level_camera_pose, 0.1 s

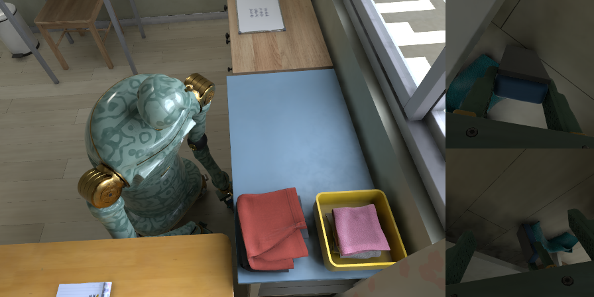R -173 1501 495, 25 91 32, -86 5 51, 105. L -47 1596 693, 24 95 -17, -89 15 -43, 49. Base. Camera 1695, -5 83 55, 100 6 0
R457875374525591532414505551105 L488899423524595483411515457049 B500500500

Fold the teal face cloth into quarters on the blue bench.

L488899428523596484412514455039
